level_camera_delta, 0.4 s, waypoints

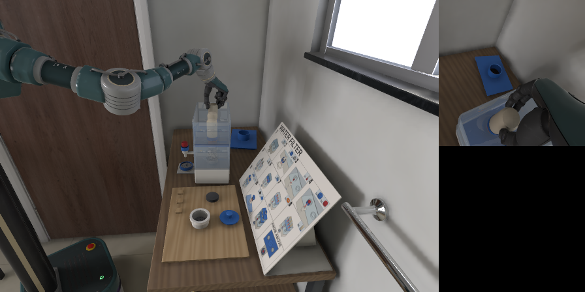R -26 352 983, -16 99 5, 80 10 59, 33, tips 15 23 124, 24 71 125, 7 72 125, -10 43 56, -22 42 51. Base. Camera 628, 0 49 87, 100 0 0

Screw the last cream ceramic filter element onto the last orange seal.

R499510501500500500486t501516497i499492498m500492498r500500500l500500500 B500500500
